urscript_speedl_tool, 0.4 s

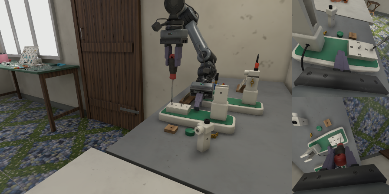R 106 90 685, 0 100 0, -75 0 66, 32. L 211 275 671, -39 56 -73, -88 1 47, 0. Base. Camera 1127, -1 32 95, 100 2 0

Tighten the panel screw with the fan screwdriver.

speedl(in_tool([-0.001, 0.001, 0.001, 0.00, 0.00, -2.03]), a=5) # right
rq_move(194) # right
speedl(in_tool([0.002, 0.001, -0.001, 0.00, 0.00, 0.00]), a=5) # left
rq_move(255) # left
set_base([0.000, 0.000, 0.000])
